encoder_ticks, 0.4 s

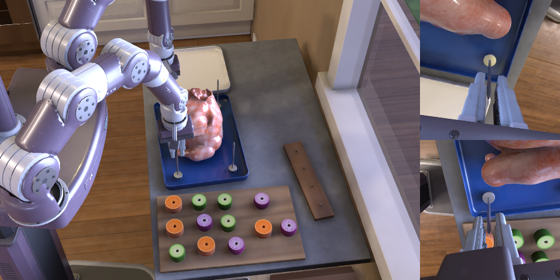R joints -58 59 27 67 0 27 -49, 302 198 932, 0 1 -100, 96 28 1, 16. L joints 57 47 37 95 5 1 44, 238 459 924, 1 1 -100, -96 -28 -1, 16. Torso joints 902. Base. Camera 465 -837 2195, -4 65 -76, 100 7 0
1389,2724,2354,2805,2049,2350,1495,16,2692,2577,2468,3131,2107,2055,2553,16,902,0,0,2048

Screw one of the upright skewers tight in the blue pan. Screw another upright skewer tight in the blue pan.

1389,2721,2357,2806,2049,2349,916,16,2691,2599,2430,3156,2400,2045,2838,16,902,0,0,2048
